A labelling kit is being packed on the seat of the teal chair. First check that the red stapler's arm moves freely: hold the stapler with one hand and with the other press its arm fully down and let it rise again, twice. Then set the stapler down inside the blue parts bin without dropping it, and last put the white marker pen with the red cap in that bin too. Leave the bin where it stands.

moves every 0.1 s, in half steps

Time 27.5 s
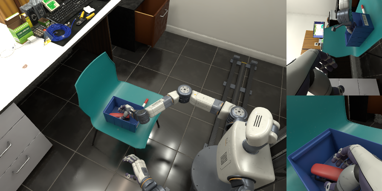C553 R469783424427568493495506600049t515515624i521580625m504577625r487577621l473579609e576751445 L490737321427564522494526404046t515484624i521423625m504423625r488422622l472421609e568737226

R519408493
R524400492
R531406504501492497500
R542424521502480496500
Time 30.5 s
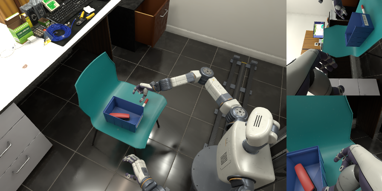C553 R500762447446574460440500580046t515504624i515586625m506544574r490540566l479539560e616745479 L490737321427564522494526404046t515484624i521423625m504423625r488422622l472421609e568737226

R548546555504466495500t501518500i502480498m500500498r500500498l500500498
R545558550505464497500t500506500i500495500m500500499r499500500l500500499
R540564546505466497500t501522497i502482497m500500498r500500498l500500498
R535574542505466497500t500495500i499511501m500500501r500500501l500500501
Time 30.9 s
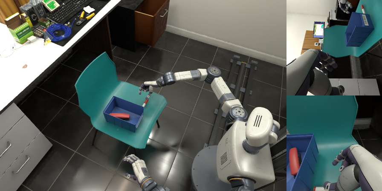C553 R510773457459576450423500564027t516516624i516573625m506544573r490540565l479539558e630748483 L490737321427564522494526404046t515484624i521423625m504423625r488422622l472421609e568737225

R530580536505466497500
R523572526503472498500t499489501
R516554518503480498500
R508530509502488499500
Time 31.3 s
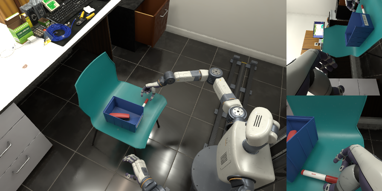C553 R515787463470578445412500547038t515511625i515583626m506544574r490540566l478539559e634751483 L490737321427564522494526404046t515484624i521423625m504423625r488422622l472421609e568737226

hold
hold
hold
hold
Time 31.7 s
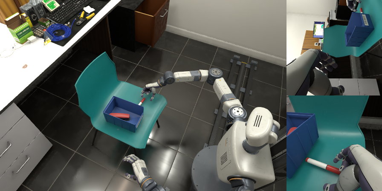C553 R516789463472578445411500545038t515511625i515583626m506544574r490540566l478539559e634752483 L490737321427564522494526404046t515484624i521423625m504423625r488422622l472421609e568737226

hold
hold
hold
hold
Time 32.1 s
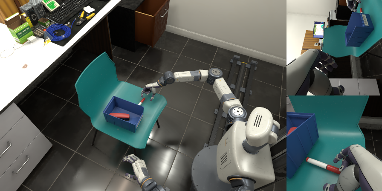C553 R516789463472579445411500546038t515511625i515583626m506544574r490540566l478539559e634752483 L490737321427564522494526404046t515484624i521423625m504423625r488422622l472421609e568737226

R488506503500506500500
R475512506500512500500
R468514506500516500500
R469512507500516500500
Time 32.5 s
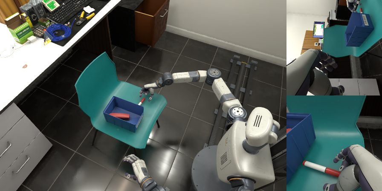C553 R512791464468579447414500551038t515511625i515583626m506544574r490540566l478539559e631753483 L490737321427564522494526404046t515484624i521423625m504423625r488422622l472421609e568737226

R479508504
R492504503
hold
hold
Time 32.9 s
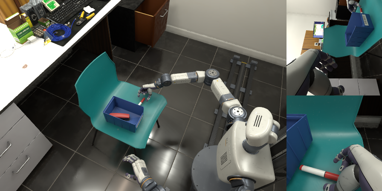C553 R509792465466578448416500555038t515511625i515583626m506544574r490540566l478539559e629753482 L490737321427564522494526404046t515484624i521423625m504423625r488422622l472421609e568737226

R499516498t500513500i500489500
R498530497
R498538497t500512500i500488500
R499534498t500511500i500486500
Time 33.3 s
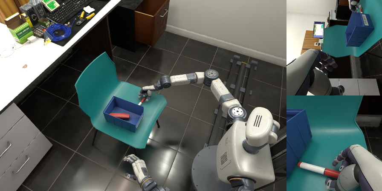C553 R509797464466578448416500555020t515523625i515572626m506544574r490540566l478539559e628754482 L490737321427564522494526404046t515484624i521423625m504423625r488422622l472421609e568737226

R500522500t500510500i500487500
Rt500511500i501487500
Rt500505499
Rt499501499i501497499
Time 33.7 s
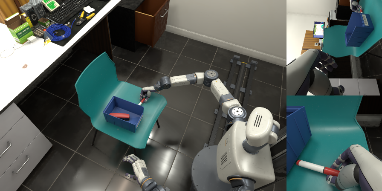C553 R509799464466578448416500555007t516531625i516561627m506544574r490540566l478539559e628755482 L490737321427564522494526404046t515484624i521423625m504423625r488422622l472421609e568737226

Rt499505498i501492497m500500499
Rt500510497i502488496m500500497r500500497l501501498
Rt500514496i502486495
Rm500500497r500500497l501500497
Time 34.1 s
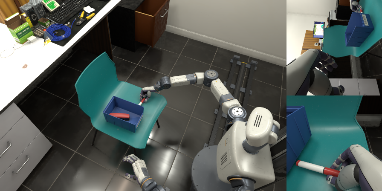C553 R509799464466578448416500555006t516531624i516559626m506544571r490540563l479540557e628755482 L490737321427564522494526404046t515484624i521423625m504423625r488422622l472421609e568737226

Rt500514496m500500497r500500497l500500498
Rm500500497r500500497l500500498
Rm500500497r500500497l500500498
hold
Rm500500497r500501497l500501498
R501498502
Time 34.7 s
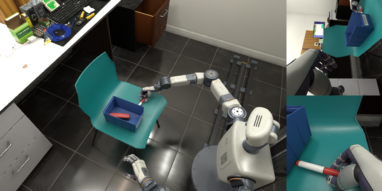C553 R509799464466578448416500555006t516531624i516559626m507544567r490540559l479540554e628755482 L490737321427564522494526404046t515484624i521423625m504423625r488422622l472421609e568737226

R503478505500502500500m500500497l500501498e507484503
R505450508500506500500t500512497i502489497m500500497r500501498l500501498
R507416507500516500500t500508498i501493498
R508400505500528500500t501506498i501494498m500500499r499502499
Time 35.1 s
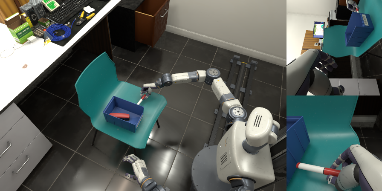C553 R510788466462579451421500561006t515531624i516560626m507544564r490541557l478542552e630751483 L490737321427564522494526404046t515484624i521423625m504423625r488422622l472421609e568737226

R507392503500536500500m500500501r499501501l500500501
R506390501500538500500t501507498i501492497
R502394496500540500500t501509498i501491497
R498402485500540500500t501510498i502490497r500500499l501500499
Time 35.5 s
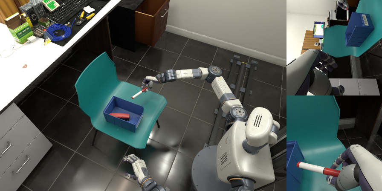C553 R510766466450578463440500580006t516531624i516559625m507544565r490542558l478542553e630746483 L490737321427564522494526404046t515484624i521423625m504423625r488422622l472421609e568737226

R487426456499540498500t501511497i502489497m500501499r500501499
R473452427496538498500t501513497i502488496r500501498
R463482403496532498500t501513496i502486495m500501498l500500499e408476466
R458502392494528499500
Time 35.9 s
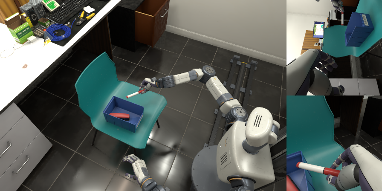C553 R505757451443578475462502593006t516531624i516559626m507545563r490543556l478542551e616741478 L490737321427564522494526404046t515484624i521423625m504423625r488422622l472421609e568737226

R457512390494526499500t501511497i502488496
R455514391493526497500t501507498i501492498
R457512390495526496500t501506498i501494498m500499501r500500501l501500501
R458510392496524498500m500499502r500499502
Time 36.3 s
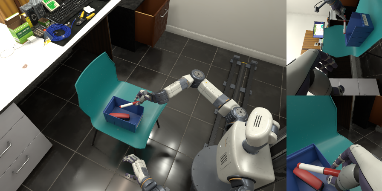C553 R496760430441579483480506598007t516531624i516560626m507545563r490543556l478542551e595739466 L490737321427564522494526404046t515484624i521423625m504423625r488422622l472421609e568737226

R463508407497520499500m500499503l501499502
R475508433497516499500i500493498
R486504462497510499500
hold
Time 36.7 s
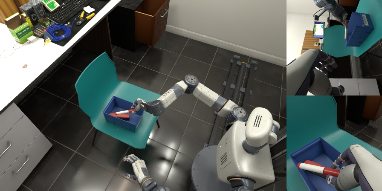C553 R491761418439579487490508599006t516531624i516560626m507544566r490542558l479541553e582738454 L490737321427564522494526404046t515484624i521423625m504423625r488422622l472421609e568737226

hold
hold
hold
R500510500500500493500
R498520501501500483500
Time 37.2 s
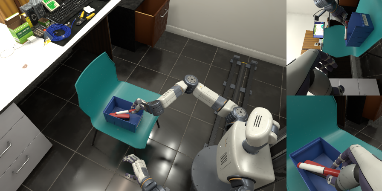C553 R491762418441579487490508599006t516531624i516560626m507544566r490542558l479541553e582738453 L490737321427564522494526404046t515484624i521423625m504423625r488422622l472421609e568737226

R497532499500498474500
R496540500500498467500
R496546500501500464500
R493546500503500463500
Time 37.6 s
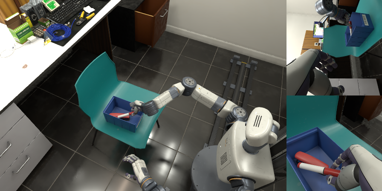C553 R491770418459590487491510599006t516531624i516560626m507544566r490542558l479541553e578738448 L490737321427564522494526404046t515484624i521423625m504423625r488422622l472421609e568737226

R494544499503498463500
R496546500501498464500
R497546499499500465500
R497544499498500471500
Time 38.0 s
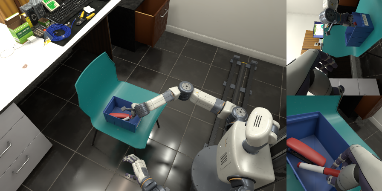C553 R491779418484598487493512599006t516531624i516560626m507544566r490542558l479541553e573739439 L490737321427564522494526404046t515484624i521423625m504423625r488422622l472421609e568737226

R496540498497500476500
R497538499496500482500
R499534498495500484500
R499534498495500484500
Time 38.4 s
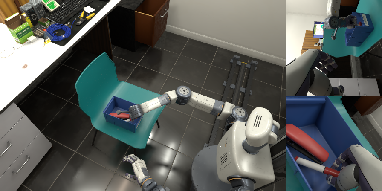C553 R491787417498599484495515599006t516531624i516560626m507544566r490542558l479541553e569742433 L490737321427564522494526404046t515484624i521423625m504423625r488422622l472421609e568737226

R498534497495498484500
R496534498495498484500
R497532499495500484500
R499528498496500486500
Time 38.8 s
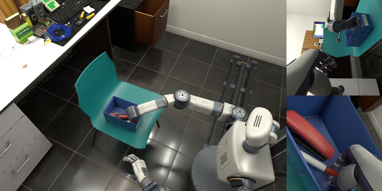C553 R491794417510598481496520598006t516531624i516560626m507544566r490542558l479541553e567745427 L490737321427564522494526404046t515484624i521423625m504423625r488422622l472421609e568737226

R499518498
hold
hold
hold
R501502502t500503500i500496499
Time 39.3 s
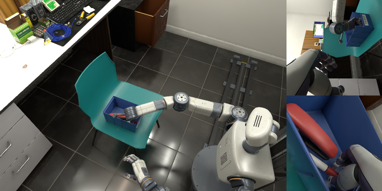C553 R491796417513597480497521598006t516531624i516560626m507544566r490542558l479541553e566746424 L490737321427564522494526404046t515484624i521423625m504423625r488422622l472421609e568737226

Rt501500500i500499500
R500498500t500498500i500502500
R500492500t500496500i499504500
R502478499503500508500t499490499i499513499m500500502r500500502l500500502
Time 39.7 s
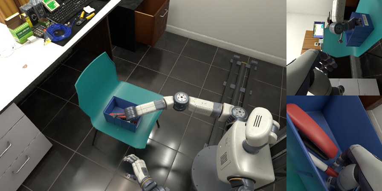C553 R491796417513597480497521598009t516529624i515561626m507544566r490542558l479541553e566745425 L490737321427564522494526404046t515484624i521423625m504423625r488422622l472421609e568737226

R503464501505500516500t499478500i499524499m500499505r500498503
R502448503508500524500t499481500i500522499r500497504
R502442503509502530500m499500506r500498504l500500502
R502440503509502532500r500499503
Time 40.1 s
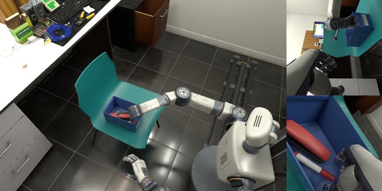C553 R491787417498599485495515599041t515509624i515585625m507543571r490539562l478541555e569741433 L490737321427564522494526404046t515484624i521423625m504423625r488422622l472421609e568737226

R504440502507502533500i500501500
R505444504502500534500r500500502l500500502
R507446503500500538500m500500501
R506452501498500539500
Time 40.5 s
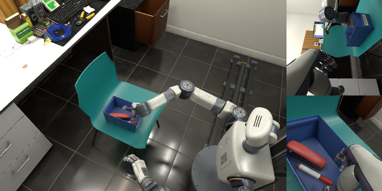C553 R491775418473596488492510599043t515507624i515586625m506544574r490539565l478540557e575737443 L490737321427564522494526404046t515484624i521423625m504423625r488422622l472421609e568737226

R507452500498500539500r500501501l500500501
R515450502498500539500
R532446506501498539500
R557444512503494536500l501499501
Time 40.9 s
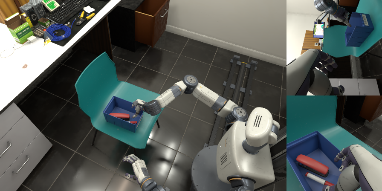C553 R493764418448584487489508599043t515507624i515586625m506544574r490540566l478540558e582736453 L490737321427564522494526404046t515484624i521423625m504423625r488422622l472421609e568737226

R581444516507488531500
R595446520510486527500
R597452519510486524500
R583462516509490518500
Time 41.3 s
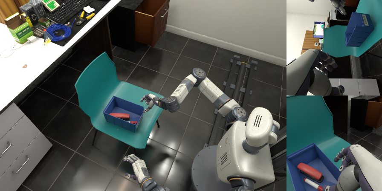C553 R511753422433573487480499598043t515507624i515586625m506544574r490540566l479540559e598735467 L490737321427564522494526404046t515484624i521423625m504423625r488422622l472421609e568737226

R566470511507492512500
R535484507506494506500
hold
R500500500500500500500
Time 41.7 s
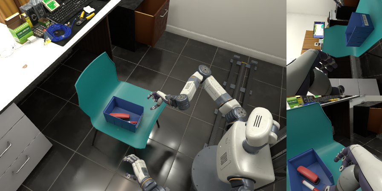C553 R519748424429569487476493597043t515507624i515586625m506544574r490540566l479540559e605734472 L490737321427564522494526404046t515484624i521423625m504423625r488422622l472421609e568737226

hold
hold
hold
hold
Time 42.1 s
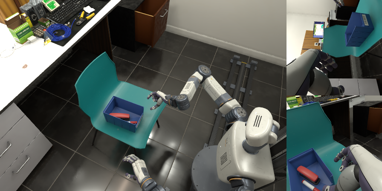C553 R519748424429569487476494597043t515507624i515586625m506544574r490540566l479540559e605734472 L490737321427564522494526404046t515484624i521423625m504423625r488422622l472421609e568737226

hold
hold
hold
hold
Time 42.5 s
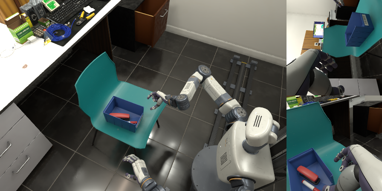C553 R519748424429569487476494597043t515507624i515586625m506544574r490540566l479540559e605734472 L490737321427564522494526404046t515484624i521423625m504423625r488422622l472421609e568737226

done
